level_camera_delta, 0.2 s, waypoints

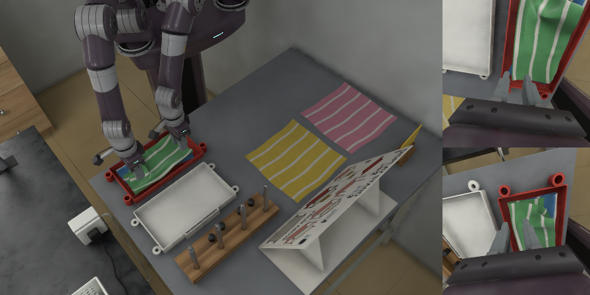R -350 1025 688, 0 100 -1, -64 1 77, 29. L -218 1030 799, -1 100 -1, -65 0 76, 29. Base. Camera 1122, -6 80 60, 100 8 0

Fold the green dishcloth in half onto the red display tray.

R499491500500500500500 L501490500500500500500
